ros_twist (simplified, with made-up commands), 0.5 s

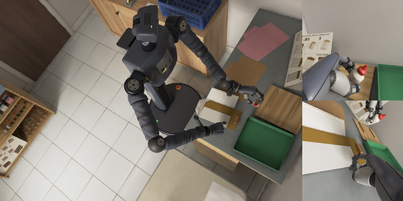R 508 -114 805, 5 8 -100, 59 80 9, 0, tips 33 78 94, 29 110 121, 6 40 64, -10 38 59, -22 38 55. L 646 122 924, 67 -27 -69, -68 -58 -45, 33, tips 15 -21 125, 24 -68 125, 7 -68 125, -10 -43 56, -22 -41 51. Base. Camera 717 -478 2454, -40 18 -90, 81 53 -25

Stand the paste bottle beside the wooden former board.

right_twist: {linear: {x: 0.000, y: 0.000, z: 0.000}, angular: {x: 0.00, y: 0.00, z: 0.00}}
right_gripper: {position: 0.000}
right_thumb: {thumb_x: 0.000, thumb_y: 0.000, thumb_z: 0.000}
right_index: {index_x: 0.000, index_y: 0.000, index_z: 0.000}
right_middle: {middle_x: 0.000, middle_y: 0.000, middle_z: 0.000}
right_ring: {ring_x: 0.000, ring_y: 0.000, ring_z: 0.000}
right_little: {little_x: 0.000, little_y: 0.000, little_z: 0.000}
left_twist: {linear: {x: 0.092, y: -0.003, z: -0.075}, angular: {x: -1.05, y: -0.14, z: 0.46}}
left_gripper: {position: 0.018}
left_thumb: {thumb_x: 0.000, thumb_y: 0.000, thumb_z: 0.000}
left_index: {index_x: 0.000, index_y: 0.000, index_z: 0.000}
left_middle: {middle_x: 0.000, middle_y: 0.000, middle_z: 0.000}
left_ring: {ring_x: 0.000, ring_y: 0.000, ring_z: 0.000}
left_little: {little_x: 0.000, little_y: 0.000, little_z: 0.000}
cmd_vel: {linear: {x: 0.000, y: 0.000}, angular: {z: 0.000}}
